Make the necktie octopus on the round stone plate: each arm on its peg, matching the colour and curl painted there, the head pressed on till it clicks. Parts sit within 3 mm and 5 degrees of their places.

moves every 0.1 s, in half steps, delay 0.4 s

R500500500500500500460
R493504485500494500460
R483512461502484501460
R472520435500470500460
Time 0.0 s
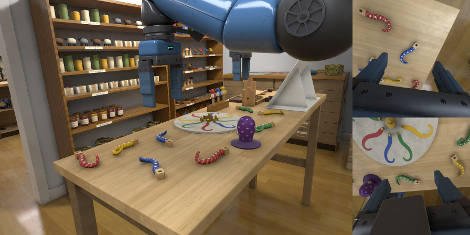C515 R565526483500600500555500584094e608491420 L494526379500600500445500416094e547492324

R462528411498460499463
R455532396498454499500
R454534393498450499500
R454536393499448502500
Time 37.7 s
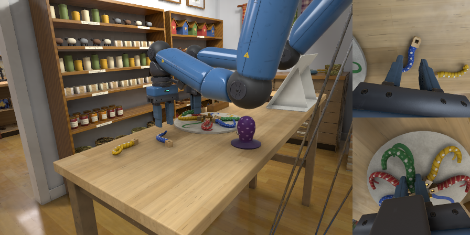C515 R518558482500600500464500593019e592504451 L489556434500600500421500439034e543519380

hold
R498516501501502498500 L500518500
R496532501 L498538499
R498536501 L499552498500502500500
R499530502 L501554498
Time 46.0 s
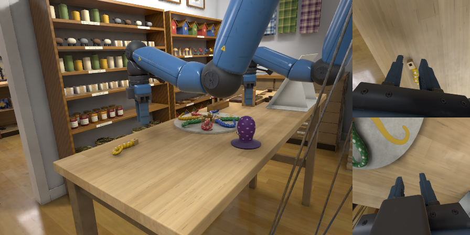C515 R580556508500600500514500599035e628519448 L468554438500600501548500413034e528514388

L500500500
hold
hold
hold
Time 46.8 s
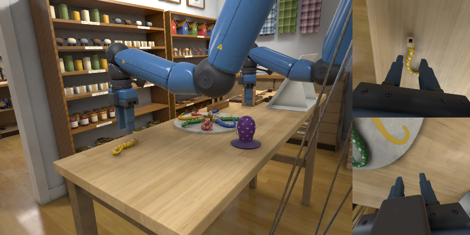C515 R580556508500600500514500599035e628519448 L458556428500600500574500432034e524513386

L499548498
L501534498502500501465
L502518501
L502504501500500500500
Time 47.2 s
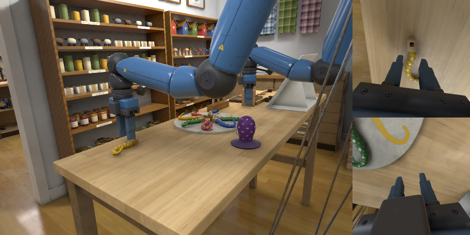C515 R580556508500600500514500599035e628519448 L458565428500600500575500434034e525514385

L500498500
hold
hold
hold
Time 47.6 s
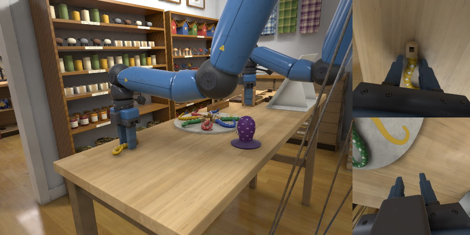C515 R580556508500600500514500599035e628519448 L458572428500600500575500434034e526514385

hold
R504498501 L500494500
R520498511500506500500 L502472501
R539496525500514500500 L507448504500506500500
R556494538500520500500 L525436521500530500500
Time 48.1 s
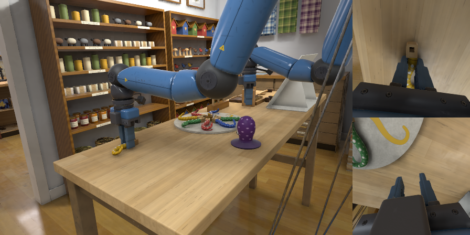C515 R580556508500600500514500599035e628519448 L458571428500600500575500434019e526514385

R565494542500522500500 L547436539500556500500
R557502536500518500500 L567460553498576499500
R539508525500512500500 L577486560498588499500
R520506511500506500500 L579498562500592500500
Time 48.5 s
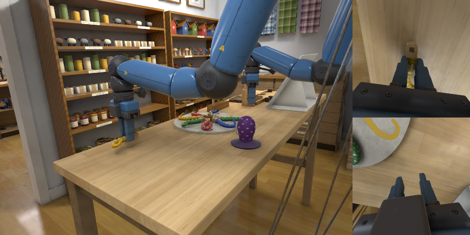C515 R586556512500600500521500598035e629519449 L459564429500600500572501430019e526514385

L577500562501592498500
L577500562501592498500
L579500562500592500500
L579500562500592500500
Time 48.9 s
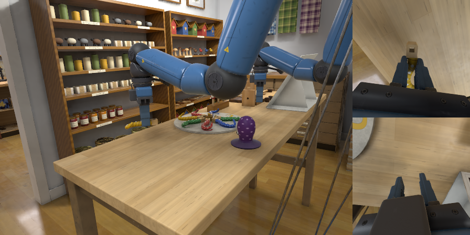C515 R597556519500600500532500595035e632519451 L474556441499600500519500402018e531515388

L579500562500594500500
L579500562500594500500
L579498562501592498500
R500500500 L579498562501592498500
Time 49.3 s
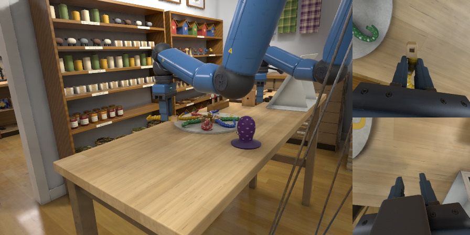C515 R597556519500600500533500595035e632519451 L492556455499600500450500414018e537516391

L579500562500592500500
L580498565500592500500
L580498565500594500500
L582498565500594500500
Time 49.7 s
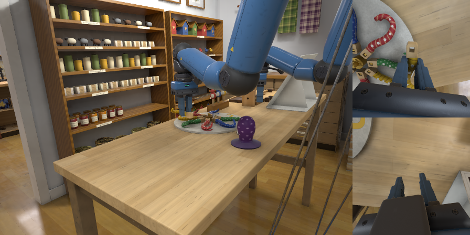C515 R597556519500600500533500595035e632519451 L510556469500600500405500469018e541515397

L582500565501592498500
L578500564501588498500
L573500559500582500500
L558506546500564500500
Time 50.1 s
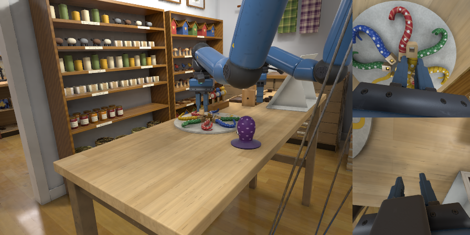C515 R597557519500600500533500595035e632519451 L528556483499600500408499540018e546512406

L539512531502544499500
L519508515502522499500
hold
L501498498500500500500
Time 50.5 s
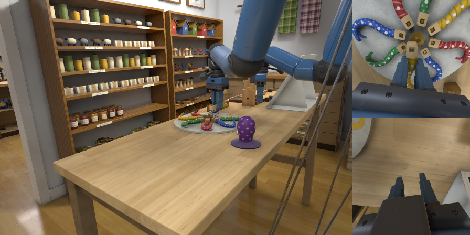C515 R597557519500600500533500595035e632519451 L545557497499600499451500587018e551505417

hold
L500502500
L500516500500498500500
L501530498
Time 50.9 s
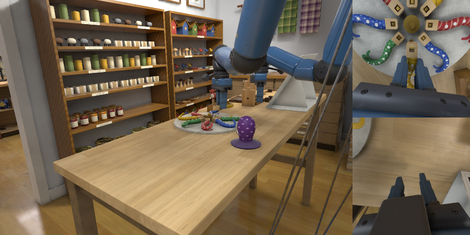C515 R597557519500600500533500595035e632519451 L548558500500600500464500593018e553503420

L501536498
L500532500
L500518500
hold
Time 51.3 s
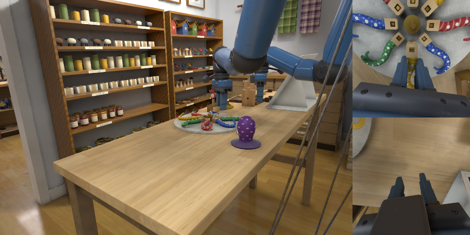C515 R597557519500600500533500595035e632519451 L548561500500600500464500593018e553503420

hold
hold
L500510500
L500518500500498500516
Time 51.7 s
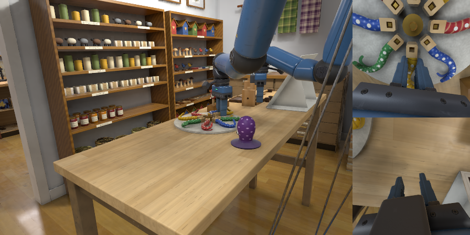C515 R597557519500600500533500595035e632519451 L548567500500600500464500593018e553503420

hold
L501502498
hold
L500500500
hold
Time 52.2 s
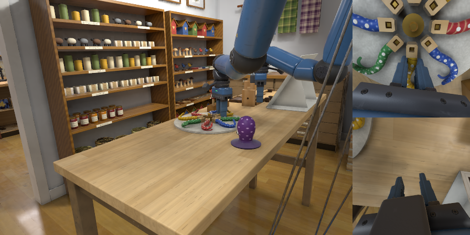C515 R597557519500600500533500595035e632519451 L548569500500600500463500593018e553503420

L500494500
L501470496500502500500
L501446488500504500500
L504438453500512500500
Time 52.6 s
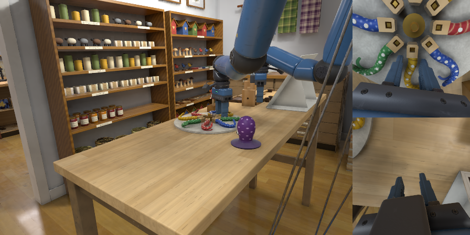C515 R597557519500600500533500595035e632519451 L548569500500600500463500593034e553503420

L508442415500522500540
L508452390502528501540
L509460378504530501540
L510464376512532503539
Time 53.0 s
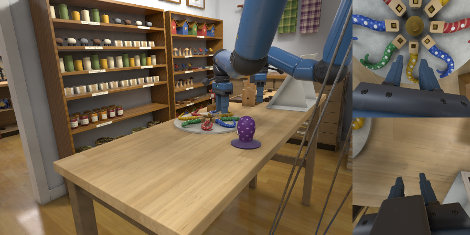C515 R597557519500600500533500595035e632519451 L549561498500600500465500594034e553504419

L509464378520534503500
L509468378517534505500
L510474376513532506500
L510482376507532504500
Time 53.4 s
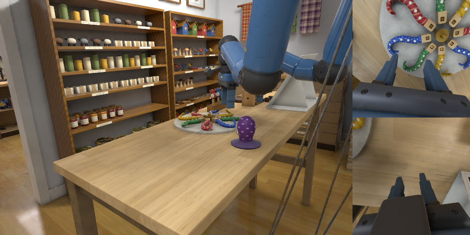C515 R597557519500600500533500595035e632519451 L551549470499600507489493599069e555518391

L509488380501532504500
L507500405495526505500
L505510433493518502500
R499500502 L503510464494510500500
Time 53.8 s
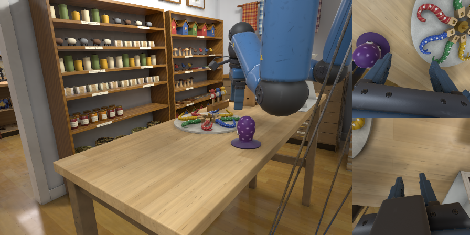C515 R597557519500600500533500595035e632519451 L553544447499598518512482598079e556522368

hold
hold
hold
L503512495498500499500
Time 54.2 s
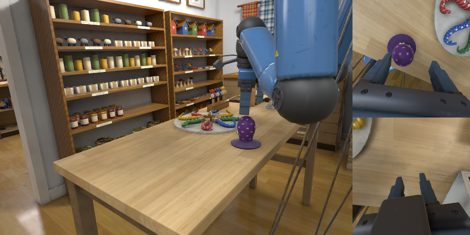C515 R597556519500600500533500595035e632519451 L554544428499599516529485595079e557520347

L504528491494498500500
L504548491484498500500
L502564494477500500500
L501568498484500500500
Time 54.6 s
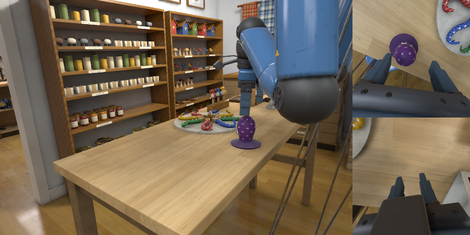C515 R597557519500600500533500595035e632519451 L554544428500599514529486595079e557520346

L501568498492500500500
L499558498
L499544498500500500460
L501524498500500500460
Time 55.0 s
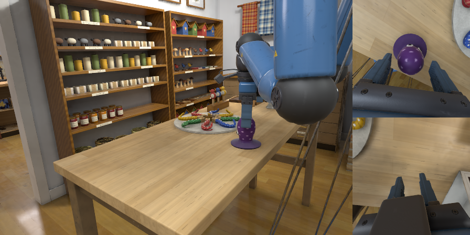C515 R597556519500600500533500595035e632519451 L555556426499600502529498596079e557520348

L500506500502500501460
hold
L500498500500500500460
L500498500500500500460
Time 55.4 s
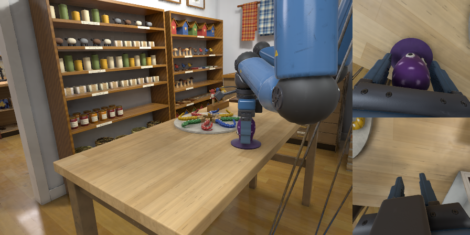C515 R597556519500600500533500595035e632519451 L555568425500600499529501596079e557520347

L500500500500500500490
L501500498500500500490
L500494500500500500490
L499472502
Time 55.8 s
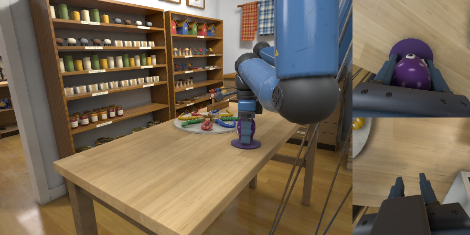C515 R597557519500600500533500595035e632519451 L555568426499600500529500596057e557520346

L497448510
L490434539504500499500
L479434571510500501500
L468456597508500500500
L462482612504502501500
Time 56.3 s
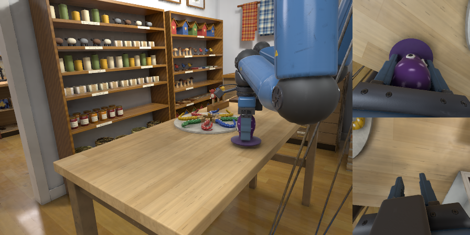C515 R597556519500600500533500595035e632519451 L555562426499600500529500596056e557520348

L461494618499502502500
L461496616498504501500
L462496614494506500500
L462496612492506500500
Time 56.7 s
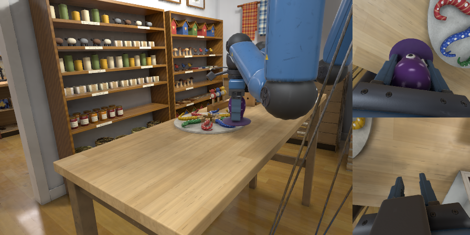C515 R597556519500600500533500595035e632519451 L548553446500600505529495595056e556522369

L463496610496508499500
L467498603500508500500
L475506580502506501500
L482512553502504501500
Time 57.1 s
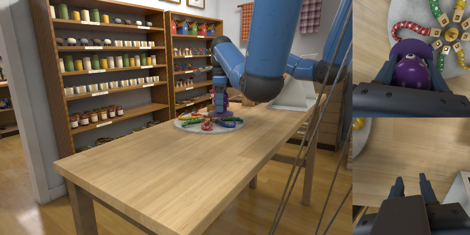C515 R597556519500600500533500595035e632519451 L539552472500600500533500594056e552516396

L491510525
L498502506
hold
L502500499
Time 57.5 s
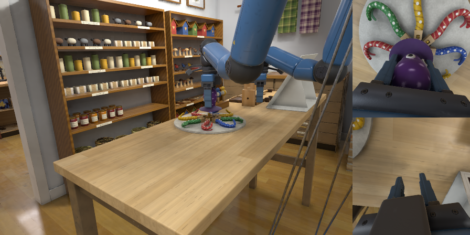C515 R597557519500600500533500595035e632519451 L533553490500600500537500593056e548508413

hold
hold
L500500500
L499500502
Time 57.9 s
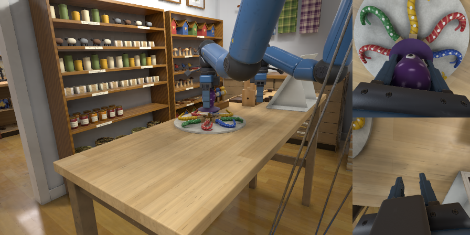C515 R597556519500600500533500595035e632519451 L533553491500600500537500593056e547507413

hold
hold
L502500499
hold
L500506500
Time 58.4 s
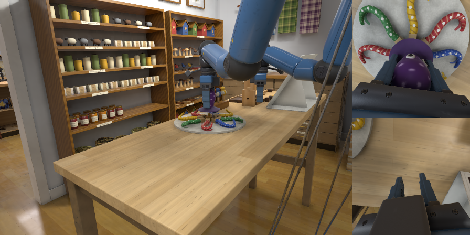C515 R597557519500600500533500595035e632519451 L533554491500600500537500593056e547507413

L498514499
L498520499500502500500
L500522500
L500516500
L500508500
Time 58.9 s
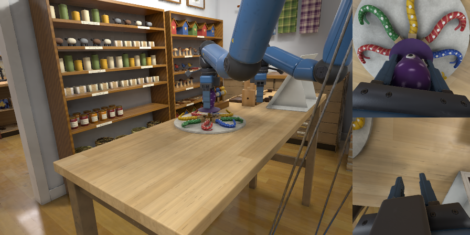C515 R597557519500600500533500595035e632519451 L533554491500600500538500593056e548507413

hold
hold
L501506498
L501512498
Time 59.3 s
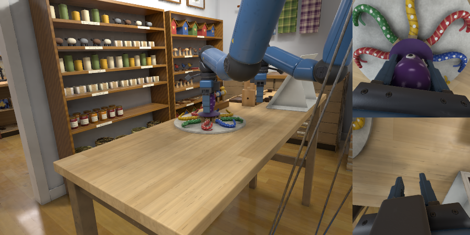C515 R597556519500600500533500595035e632519451 L533559491500600500538500592056e548508413

L501518498
L500520500
L500522500
L500526500
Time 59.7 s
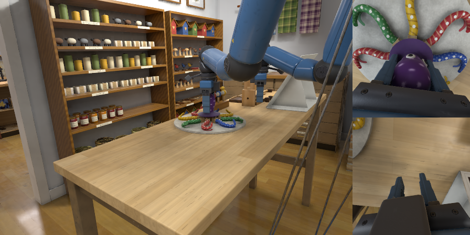C515 R597556519500600500533500595035e632519451 L533559491500600500538500592056e548508413

L500522500
hold
hold
L501510498
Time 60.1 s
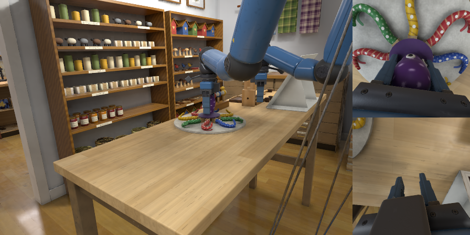C515 R597556519500600500533500595035e632519451 L533561491499600501538500592056e548508413

L501504498499500498523
L501502498
L501502498500500500500
hold
hold
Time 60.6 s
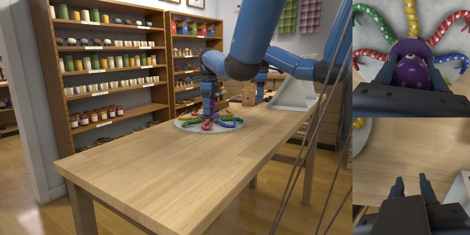C515 R597557519500600500533500595035e632519451 L533561491500600500538500592056e548508413

hold
L499496502
L500474500
L500448500
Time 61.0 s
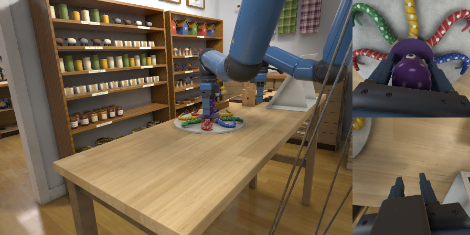C515 R597556519500600500533500595035e632519451 L533561491500600500538500592079e548508413

L501424498
L495406495502498501500
L471414476514492504500
L448432455525486507500
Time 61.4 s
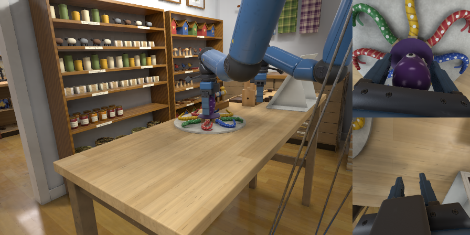C515 R597557519500600500533500595035e632519451 L533557491500600500538500592079e547508413

L433452441525482507500
L430470438519480505500
L443488448512484503500
L462500463504488501500
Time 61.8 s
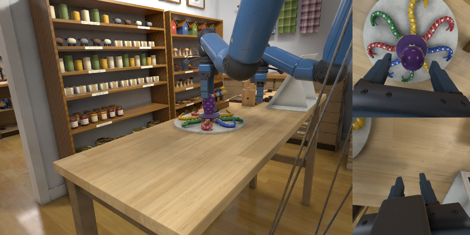C515 R597557520500600500533500595035e632519451 L529539488498600508535493594079e546510408

L482504483
hold
hold
hold
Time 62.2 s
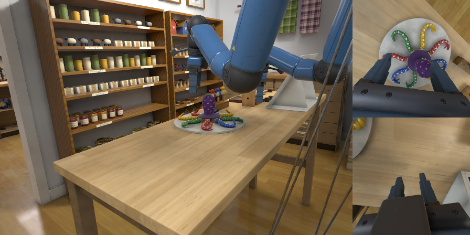C515 R596556519500600500533500595035e632519451 L517533477493598520524482595079e544514399

hold
hold
L500498500
L498498499
